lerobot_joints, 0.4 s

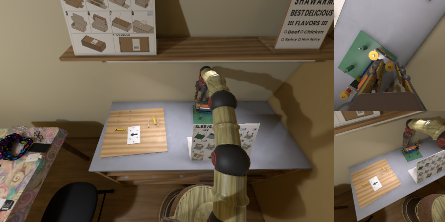R joints -8 58 11 43 0 68 -131, 844 110 135, 0 0 -100, 66 75 0, 36. Torso joints 268. Base. Camera 56 210 932, 60 14 -79, 22 -98 0
{"j1.pos": -7.6, "j2.pos": 58.4, "j3.pos": 10.9, "j4.pos": 42.8, "j5.pos": 0.2, "j6.pos": 67.5, "j7.pos": -131.1, "grip.pos": 27, "t1.pos": 267.7, "forward.pos": 0.0, "left.pos": 0.0, "turn_left.pos": 0.0}

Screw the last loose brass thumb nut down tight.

{"j1.pos": -7.6, "j2.pos": 58.0, "j3.pos": 11.2, "j4.pos": 43.1, "j5.pos": 0.2, "j6.pos": 66.9, "j7.pos": -131.2, "grip.pos": 0, "t1.pos": 267.7, "forward.pos": 0.2, "left.pos": 0.1, "turn_left.pos": 0.0}
